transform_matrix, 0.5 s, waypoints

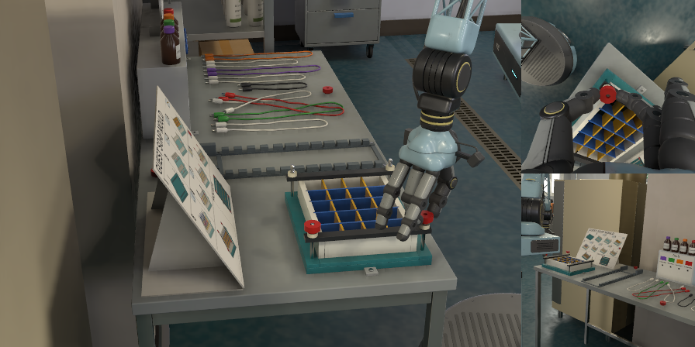R 385 475 990, 3 4 -100, 68 73 5, 25, tips 0 -26 175, 30 106 172, 0 23 177, -30 95 177. Base. Camera 571 1829 1736, 9 -89 -44, -100 -9 -2
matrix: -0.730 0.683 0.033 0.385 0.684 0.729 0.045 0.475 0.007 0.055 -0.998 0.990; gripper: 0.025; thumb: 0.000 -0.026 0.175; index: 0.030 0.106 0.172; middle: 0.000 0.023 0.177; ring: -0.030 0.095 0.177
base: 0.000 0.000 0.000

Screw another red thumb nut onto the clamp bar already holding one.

matrix: 0.304 0.951 0.048 0.385 0.953 -0.304 -0.017 0.473 -0.001 0.051 -0.999 0.989; gripper: 0.010; thumb: 0.000 -0.013 0.170; index: 0.030 0.108 0.170; middle: 0.000 0.002 0.170; ring: -0.030 0.094 0.177
